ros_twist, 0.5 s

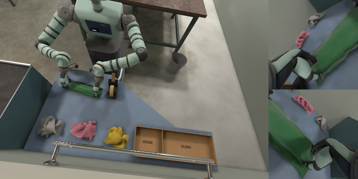R 577 -157 14, 0 0 -100, 99 -12 0, 32, tips 12 17 104, 18 61 105, 3 62 105. L 603 76 15, 1 6 -100, -99 12 0, 32, tips 13 -17 104, 18 -61 105, 3 -62 105. Base. Camera 961 297 875, -44 5 -90, -12 99 11

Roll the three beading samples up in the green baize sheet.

right_twist: {linear: {x: 0.000, y: 0.000, z: 0.000}, angular: {x: 0.00, y: 0.00, z: 0.00}}
right_gripper: {position: 0.032}
right_thumb: {thumb_x: 0.000, thumb_y: 0.000, thumb_z: 0.000}
right_index: {index_x: -0.001, index_y: -0.003, index_z: 0.001}
right_middle: {middle_x: -0.001, middle_y: -0.003, middle_z: 0.000}
left_twist: {linear: {x: 0.000, y: -0.001, z: -0.003}, angular: {x: 0.00, y: 0.00, z: 0.00}}
left_gripper: {position: 0.033}
left_thumb: {thumb_x: 0.000, thumb_y: 0.000, thumb_z: 0.000}
left_index: {index_x: -0.001, index_y: -0.002, index_z: 0.000}
left_middle: {middle_x: 0.000, middle_y: 0.000, middle_z: 0.000}
cmd_vel: {linear: {x: 0.000, y: 0.000}, angular: {z: 0.000}}
